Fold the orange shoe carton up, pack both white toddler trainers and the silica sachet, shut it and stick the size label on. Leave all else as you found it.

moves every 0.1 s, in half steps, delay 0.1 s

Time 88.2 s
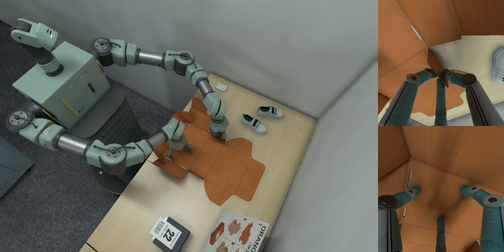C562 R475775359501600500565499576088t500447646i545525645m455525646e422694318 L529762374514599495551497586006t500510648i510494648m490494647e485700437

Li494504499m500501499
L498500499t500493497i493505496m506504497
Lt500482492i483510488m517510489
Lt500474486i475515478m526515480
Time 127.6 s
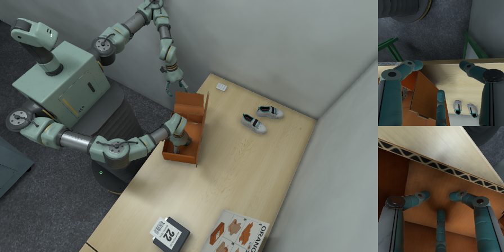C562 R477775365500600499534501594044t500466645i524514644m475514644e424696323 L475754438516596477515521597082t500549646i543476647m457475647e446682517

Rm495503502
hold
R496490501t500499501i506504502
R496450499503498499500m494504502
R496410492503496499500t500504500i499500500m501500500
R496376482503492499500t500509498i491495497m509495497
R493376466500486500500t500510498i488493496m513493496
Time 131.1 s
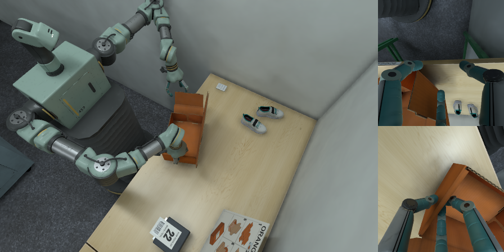C562 R476760345500600501516499599006t500486646i506506646m493507645e418688306 L476754438516596477515521597082t500549646i543476647m457475647e446682517

Ri489488491
Rm508490494
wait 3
Ri490487491m508489493
R497496501
hold
hold
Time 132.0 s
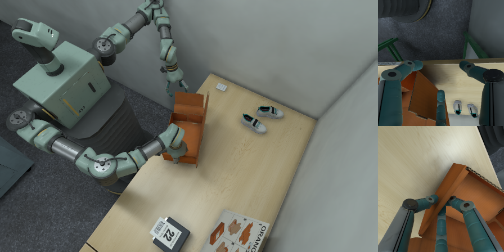C562 R476760345500600501516499599005t500486647i506506646m493506645e418688306 L476754438516596477515521597082t500549646i543476647m457475647e446682517

R498496499
hold
Ri491487492m507489494
hold
R494496494500506500500
R489496483500516500500
R485496471500526500500
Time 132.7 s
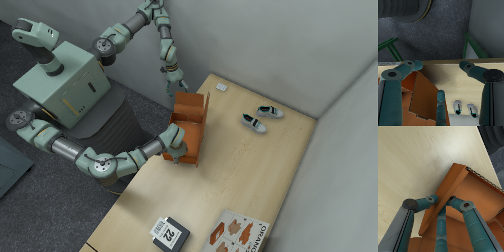C562 R476760345500600500517500598005t500485647i506505646m493506645e417688305 L476754438516596477515521597082t500549646i543476647m457475647e446682517

R483496466500532500500t500515492i492487492m506488494
R483496466500532500500
R482498468500534500500
R483498470500534500500
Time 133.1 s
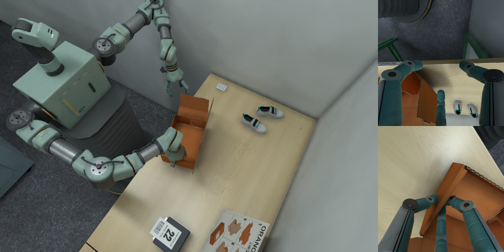C562 R474760340500600500532500595005t500485647i507505646m493506645e416686302 L476754438516596477515521597082t500549646i543476647m457475647e446682517

R483498470502534501500m505488494
R487496476502528501500
R490496486
R494496494501508498500t500508497i496494497m503495498
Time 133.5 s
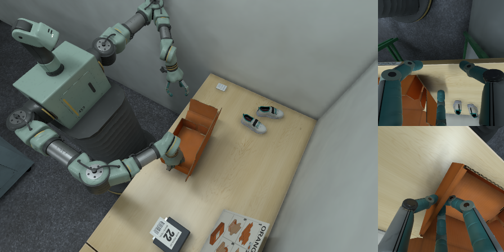C562 R472760335500600501551500586005t500485647i507505646m493505645e413685298 L476754438516596477515521597082t500549646i543476647m457475647e446682517

Rt500501500i500500501m501500500
Rt500499500i501501500m499501500
R498498499500500500500t500497500i502501500m497501500
Rt500496499i504501499m496501499
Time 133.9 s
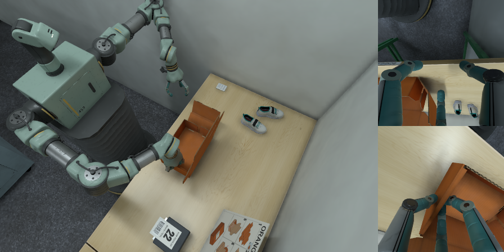C562 R471760334500600501553499585008t500484648i508506647m493507645e413685297 L476754438516596477515521597082t500549646i543476647m457475647e446682517

Rt500493499i511505499m491504500
Rt500488499i516508500m485507501
R496496501t500491500
Rt500495500m491504502
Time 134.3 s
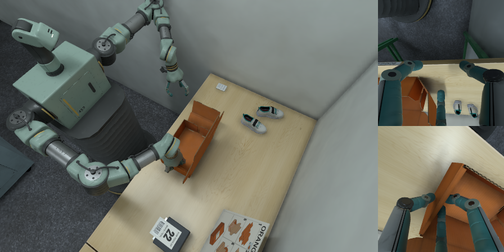C562 R471760334500600501553499585030t500474647i519512646m482511645e413685297 L476754438516596477515521597082t500549646i543476647m457475647e446682517

Rm495502501
R496484499
R498460499
R498438499
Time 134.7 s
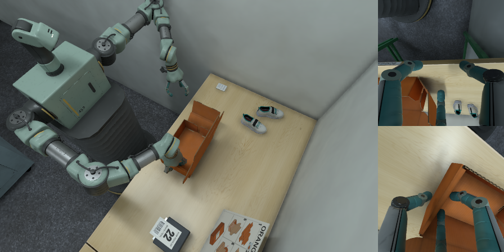C562 R471760334500600501553499585041t500471647i524515646m476514646e413684297 L476754438516596477515521597082t500549646i543476647m457475647e446682517

R498426499e499448502
R496434499
R496458499
hold
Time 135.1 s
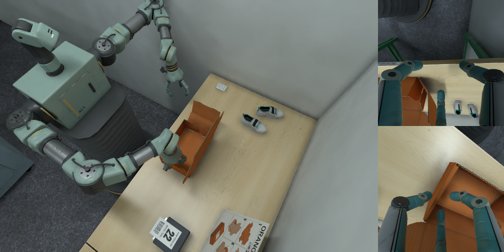C562 R471749334500600501553499585042t500471647i524515646m475514647e412677297 L476754438516596477515521597082t500549646i543476647m457475647e446682517

hold
hold
R511500534500508500500t500496500i504502500m496502500 L520490499500518500500
R527504567500514500500t500493500i507503500m494504500 L542484501500538500500
